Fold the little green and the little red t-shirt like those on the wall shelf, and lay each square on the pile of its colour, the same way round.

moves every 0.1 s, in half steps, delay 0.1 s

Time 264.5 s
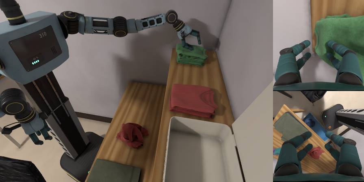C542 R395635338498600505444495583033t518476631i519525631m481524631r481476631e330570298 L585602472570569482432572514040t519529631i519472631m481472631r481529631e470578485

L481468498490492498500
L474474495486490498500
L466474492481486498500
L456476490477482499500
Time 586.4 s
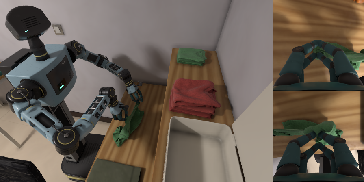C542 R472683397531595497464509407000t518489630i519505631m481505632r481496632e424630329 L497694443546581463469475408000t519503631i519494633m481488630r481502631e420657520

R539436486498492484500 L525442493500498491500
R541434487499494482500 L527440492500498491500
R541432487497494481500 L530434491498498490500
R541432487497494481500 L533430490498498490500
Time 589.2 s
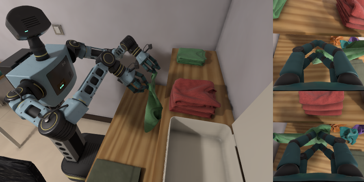C542 R504616388573568498487510401000t519489630i519505631m481505632r481496632e427603327 L522624437572560464468482407000t519503631i519494633m481488630r481502631e446638505

hold
hold
hold
hold
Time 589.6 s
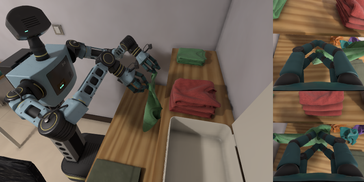C542 R504615388573568498487511401000t519489630i519505631m481505632r481496632e427603327 L522624437572560464468482407000t519503631i519494633m481488630r481502631e446638505

hold
hold
hold
hold
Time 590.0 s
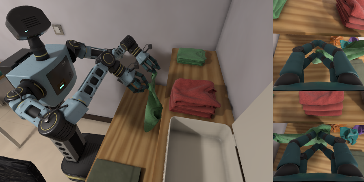C542 R504615388573568498487511401000t519489630i519505631m481505632r481496632e427603327 L522624437572560464468482407000t519503631i519494633m481488630r481502631e446638505

hold
hold
hold
hold
hold
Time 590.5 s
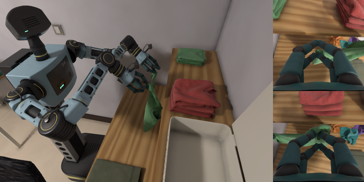C542 R504615388573568498487511401000t519489630i519505631m481505632r481496632e427603327 L522624437572560464468482407000t519503631i519494633m481488630r481502631e446638505

hold
hold
hold
hold
hold
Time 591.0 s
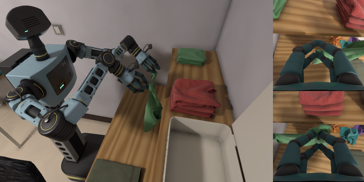C542 R504615388573568498487511401000t519489630i519505631m481505632r481496632e427603327 L522624437572560464468482407000t519503631i519494633m481488630r481502631e446638505

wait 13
R500502496 L500502496
R503508488 L502508490
R510516478 L504516480
R515524470 L507524473
R520532463 L511530465
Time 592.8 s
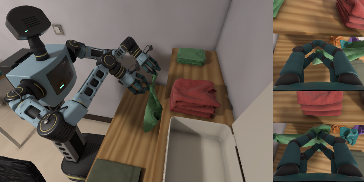C542 R506618385573568498487511401000t519489630i519505631m481505632r481496632e426604325 L524626434572560464468482407000t519503631i519494633m481488630r481502631e446639503

R522538459 L510536463
R521542461 L510540463
R519544462 L508542466
R515544470 L507544473
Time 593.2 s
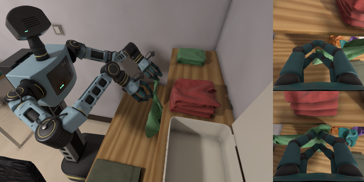C542 R510625379573568498487511401000t519489630i519505631m481505632r481496632e423608322 L526633428571560464468482407000t519503631i519494633m481488630r481502631e446641499

R510544478 L504544480
R500544489499500502500 L500542489500500500500
R493542497 L494544498501500503500
R483544504500500504500 L488544502502502505500e492512509
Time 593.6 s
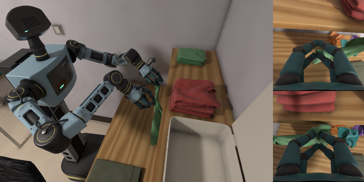C542 R511632376573568498487510401000t519489630i519505631m481505632r481496632e422610321 L527640426571560464468482407000t519503631i519494633m481488630r481502631e445643498

R475544507501500507500 L485546504501502507500e491510511
R470548509502500510500 L482546505502502510500
R468548508502498510500 L480548506502500510500
R466550509502498510500 L478548506503500508500
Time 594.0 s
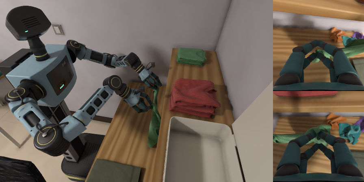C542 R507641377570572498487511401000t519489630i519505631m481505632r481496632e421614319 L524649426568564464468482407000t519503631i519494633m481488630r481502631e443646500

R464550508502500510500 L477548508503500508500
R462550512500500509500 L476548509501502507500
R461550514500500509500 L476550511501502507500
R458550517499500508500e496512498 L473550512501500507500
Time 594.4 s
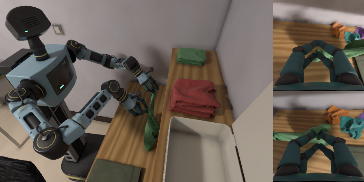C542 R501649379566575499486511402000t519489630i519505631m481505632r481496632e419617318 L520657427565567464468481407000t519503631i519494633m481488630r481502631e440649502

R457552518498500510500 L472550514503500508500
R454552519498500510500 L468548514503500508500
R454552519500500511500 L467548516503502508500
R453550519500500511500 L467548516501502507500
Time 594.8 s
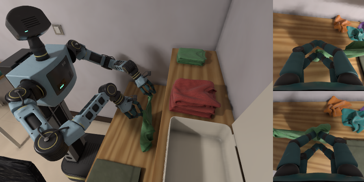C542 R494658382562579498486509401000t519489630i519505631m481505632r481496632e419620318 L516666430562570465469481407000t519503631i519494633m481488630r481502631e436652505

R450550520501500513500 L464548517501502507500e479510524
R450550520501500513500 L462548518502500510500e478508525
R449550522501500513500 L459548519502500510500
R447552523500500515500 L456548520504500511500
